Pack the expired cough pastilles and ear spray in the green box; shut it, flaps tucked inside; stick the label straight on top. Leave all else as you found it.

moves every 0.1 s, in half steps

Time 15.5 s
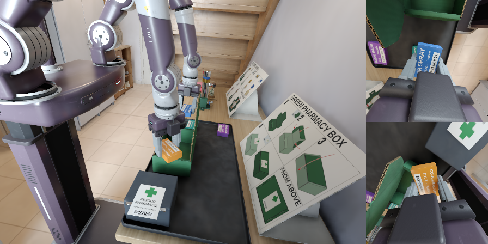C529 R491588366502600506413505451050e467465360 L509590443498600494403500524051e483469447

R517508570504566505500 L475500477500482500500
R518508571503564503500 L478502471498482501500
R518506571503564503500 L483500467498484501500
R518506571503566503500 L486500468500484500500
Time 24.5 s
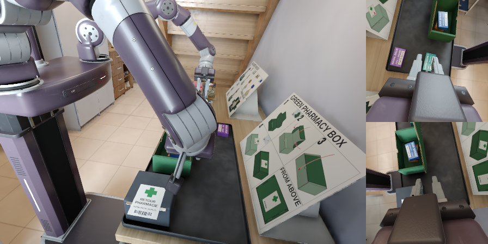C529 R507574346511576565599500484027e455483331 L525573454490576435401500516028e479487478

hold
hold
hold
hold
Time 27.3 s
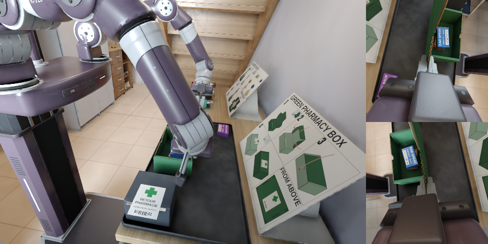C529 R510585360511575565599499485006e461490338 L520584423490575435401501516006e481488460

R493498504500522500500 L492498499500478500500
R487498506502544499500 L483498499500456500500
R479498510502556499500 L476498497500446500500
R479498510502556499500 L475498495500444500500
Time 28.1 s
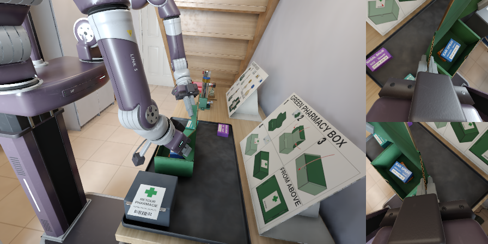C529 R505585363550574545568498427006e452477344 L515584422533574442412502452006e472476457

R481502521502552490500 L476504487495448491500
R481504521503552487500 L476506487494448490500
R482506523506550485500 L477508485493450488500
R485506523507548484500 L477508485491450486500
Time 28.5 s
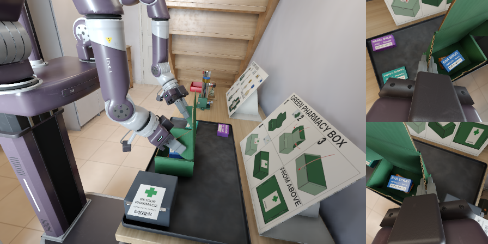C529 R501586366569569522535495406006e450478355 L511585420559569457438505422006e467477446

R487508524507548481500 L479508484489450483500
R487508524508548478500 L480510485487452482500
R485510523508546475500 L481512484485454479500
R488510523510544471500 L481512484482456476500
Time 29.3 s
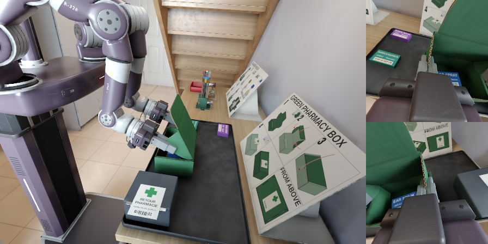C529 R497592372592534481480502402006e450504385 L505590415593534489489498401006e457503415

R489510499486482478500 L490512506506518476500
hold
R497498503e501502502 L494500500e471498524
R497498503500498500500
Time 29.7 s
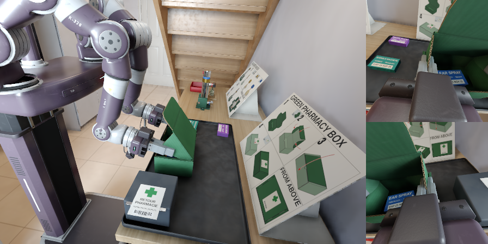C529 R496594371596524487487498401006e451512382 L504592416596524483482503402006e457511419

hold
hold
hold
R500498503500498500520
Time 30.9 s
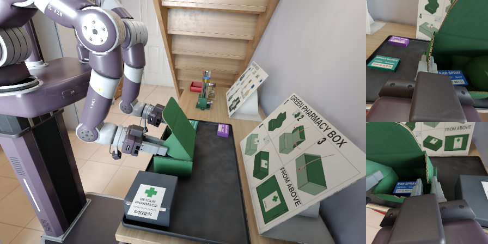C529 R489592373594534510511498401026e452506367 L503592416595524482481503402006e455510420

R451474479490448519500
R463464453478450514504
R483448439466450510500
R505434441461452509504
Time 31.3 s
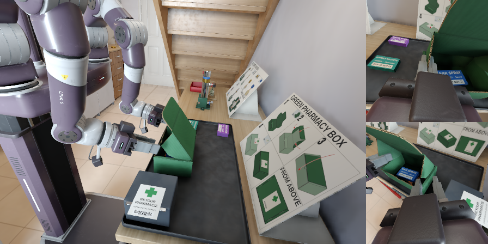C529 R482583363579549537549485414034e444489340 L503592416595524482481503402006e455511420

R530418461458456509500
R549406487460458508505
R562402508461458509500
R565404521461458509508
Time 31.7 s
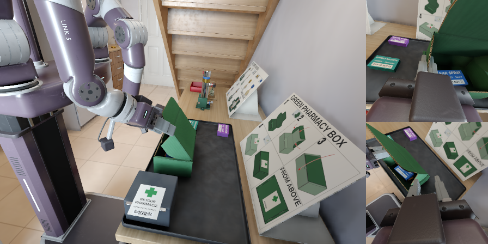C529 R492564361563564543573468440047e435464344 L503592416595524482481503402006e455511420

R561416545460458508500
R554432570460458505507
R543456595464462504500
R533476608470468504504
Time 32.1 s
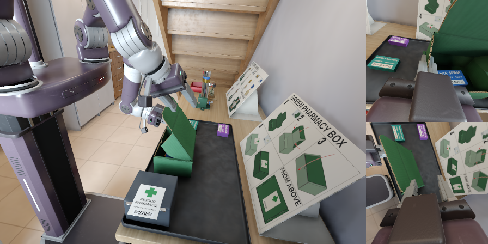C529 R502553374550577540586460469054e433452358 L503592416595524482481503402006e455511420

R523492614477476504500
R514500613486484502500
R505506611
R496512600
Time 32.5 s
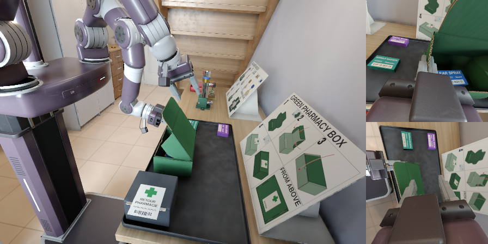C529 R506553397543583536590459486058e436452371 L503592416595524482481503402006e455510420

R474526569
R453542531501500502500
R447548508
R453552503
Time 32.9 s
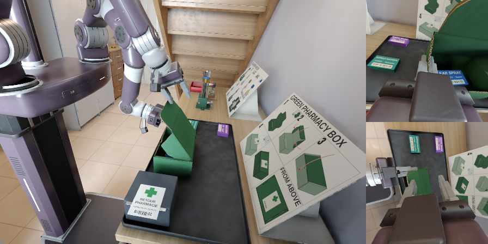C529 R498562406544583536590459485058e435456376 L503592416595524482481503402006e455511420

R464558504
R476564502
R492560499
R502552499
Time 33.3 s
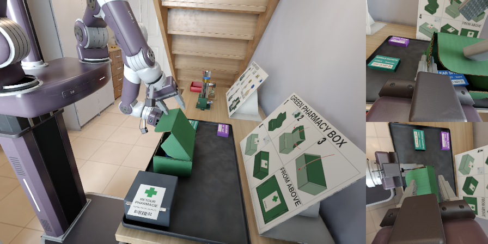C529 R495572407544582536590459485058e435465377 L503592416596523482481503402006e455511420

R503536497
R503520497
R494498500
R486484502
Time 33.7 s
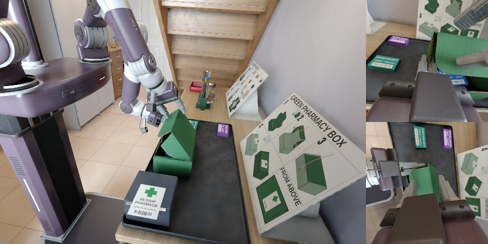C529 R495576407543583536590459486058e437468377 L503592416595524482481503402006e455511420

R486484502
hold
hold
R499500498
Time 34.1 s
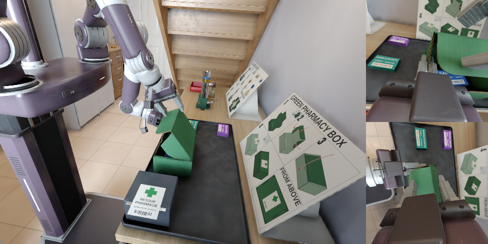C529 R494574407543583536590459486058e435466377 L503592416595524482481503402006e455511420

R499500498 L497498500500500500520
hold
hold
hold
L496498501500504500500
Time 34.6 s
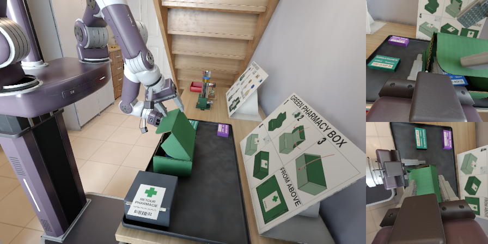C529 R494574407543583536590459485058e435466377 L503592416595524482481503402026e455510420

L479494502502522509500
L459488504503542516500
L445482507504552520500
L447482511505554522497
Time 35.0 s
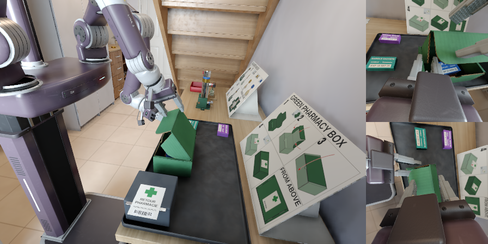C529 R494574407543583536590460485058e435466377 L496590417586534461458502409026e460504433

L457484523508556522500
L473486536512558521495
L497488547517558520500
L524492550520558520495
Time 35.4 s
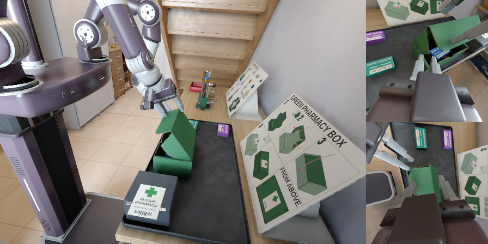C529 R494574407543583536590460486058e435466377 L491588424560550437427501432019e466491461

L559498539521554516500
L589502525523552512495
L604504512523550509500
L608506504525548508500
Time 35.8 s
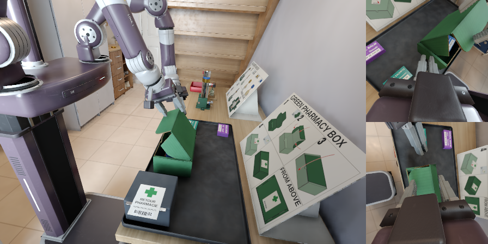C529 R494574407543583536590460486058e435466377 L507588429528564429407501464009e471485468

L599512487524546506500
L585522465522546505497
L559532440521542503500
L534540419518536500495
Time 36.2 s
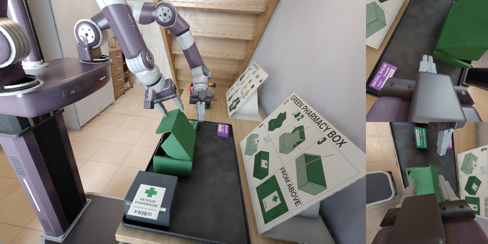C529 R494574407543583536590460486058e435466377 L526593423502576435400500497001e481495460

L516544411517532499500
L508542413514528498500
L501526442507516499500
L496510477
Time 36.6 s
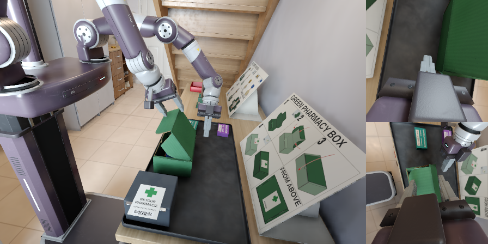C529 R494574407543583536590460485058e435466377 L529601407491582444401500516000e483507447

L495500497499500498500
hold
hold
hold
hold
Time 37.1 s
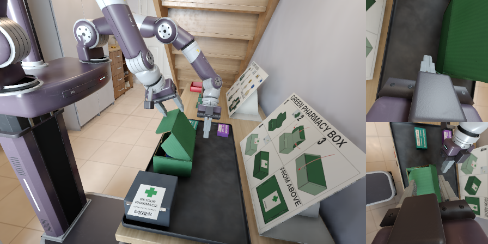C529 R494574407543583536590460485058e435466377 L529601407491582444401500516000e483507447

L478504490
R500502500500500500496 L459510479500498500500
R502510499500498500500 L458510481
R504522499500496497494 L470506489
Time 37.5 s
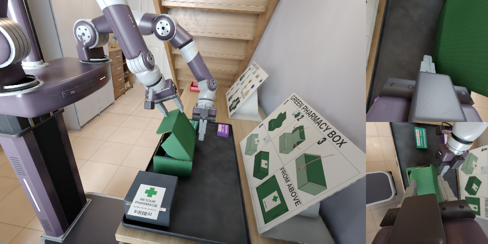C529 R494575407543583536590460486054e436467377 L523603404492582443401500515000e482504445

R506534498 L483502496
R506542498499500496493
R498548501498500491500
R488554502498500488500
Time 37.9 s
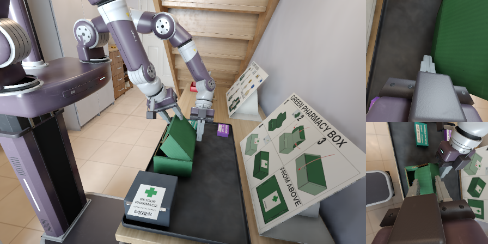C529 R495583407544582537589457487042e437475377 L521603403492582443401501515000e482503445

R483550501499500496500
R483546501501502507500
R481536503504502523500
R477524504504500533506
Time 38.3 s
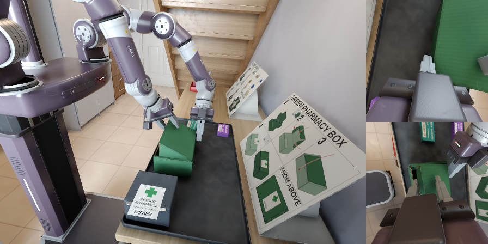C529 R492592407541583537591461486042e440481378 L521603403492582443401501515000e482503445

R479516502505500537500
R484514503505500540508
R488514502507500539500
R492516499506500535503
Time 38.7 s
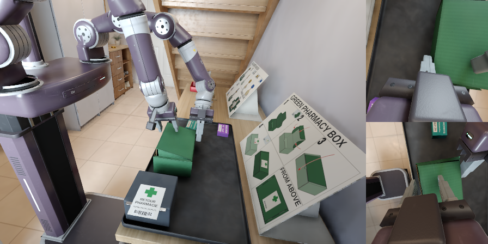C529 R489595408518590540598487485055e453478379 L521603403492582443401500515000e482503444

R493518498503500526500
R496516498502500514500
R497510500501500507500
hold
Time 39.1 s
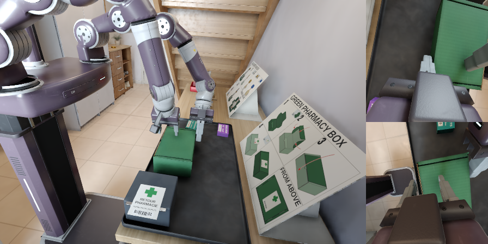C529 R489598408507591542599499486058e459481378 L521603403492582443401500515000e482503445

hold
hold
R497470481500498497491
R498442457501496492488
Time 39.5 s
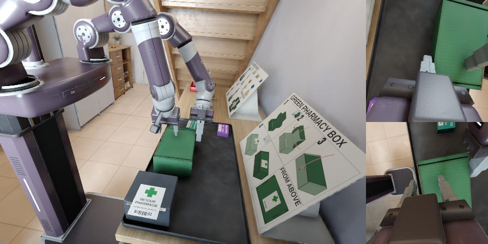C529 R489598407506591542599500486057e458479377 L521603403492582443401500515000e482503445

R506438427505490478500
R511454402506484466500
R517464384506480458500
R518468378507480452495
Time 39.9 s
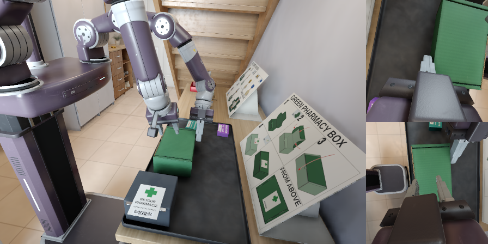C529 R491586388521586547598478495046e452472362 L521603403492582443401500515000e482503445

R515470375507480450500 L499498498
R511472373506478451500
R502474375506478451500
R494478377507478450495
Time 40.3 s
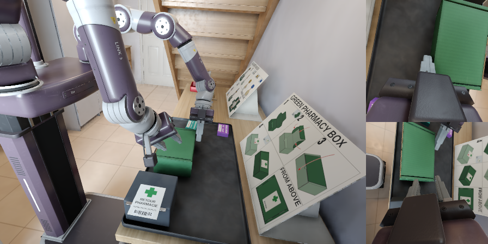C529 R494580362541571557584446508041e445475340 L521603403492582443401500515000e482503444

R484484378507478450500
R474488378507478450500
R462492380508478451500
R453496385508478451496
